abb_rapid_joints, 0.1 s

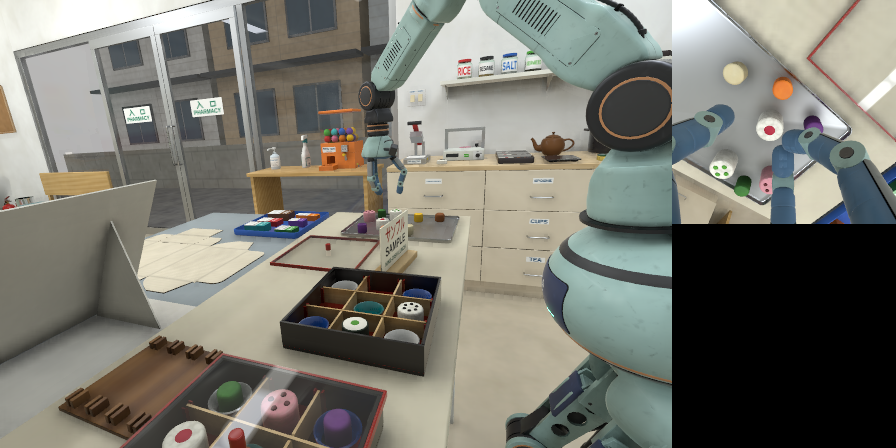R joints 31 34 90 5 51 -44, 456 -284 135, -1 1 -100, 99 17 -1, 29, tips 0 -52 146, 7 3 146, -7 3 146. Torso joints 290. Base. Camera 196 653 320, 38 -88 -27, -92 -38 -7
MoveAbsJ [31.4,34.0,90.1,4.7,50.7,-43.8], vmax, fine, tool0;
g_MoveTo 28.7;
Set_thumb [0.0,-51.8,146.5];
Set_index [6.6,3.1,145.9];
Set_middle [-7.2,3.2,146.1];
Set_torso [289.8];
Set_base [0.0,0.0,0.0];

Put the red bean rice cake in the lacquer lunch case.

MoveAbsJ [32.6,38.9,81.5,4.5,54.5,-53.5], vmax, fine, tool0;
g_MoveTo 26.1;
Set_index [4.7,3.0,145.2];
Set_middle [-4.7,3.2,144.9];
Set_base [-0.1,0.1,0.0];
